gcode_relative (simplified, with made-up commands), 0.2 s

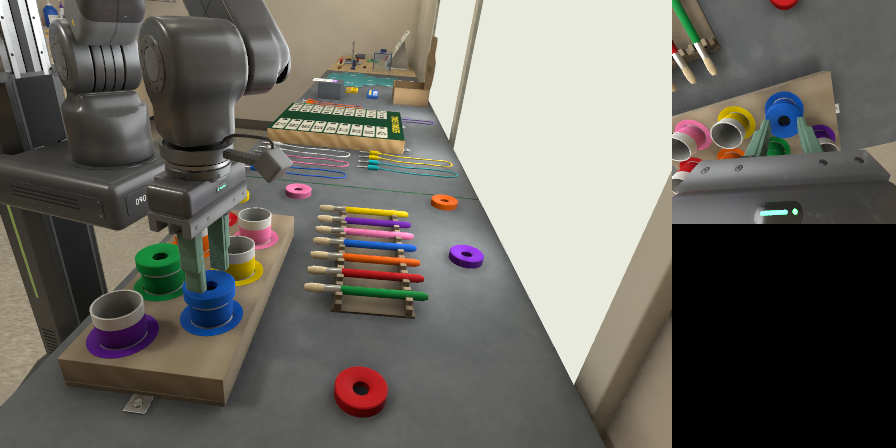R 450 -287 106, 0 0 -100, 0 -100 0, 38. Camera 693 -635 382, -23 86 -46, 95 30 7

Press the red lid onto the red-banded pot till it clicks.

G91 G1 X0.2 Y-0.1 Z2.6 A0.1 B0.1 C0.0 S37.6
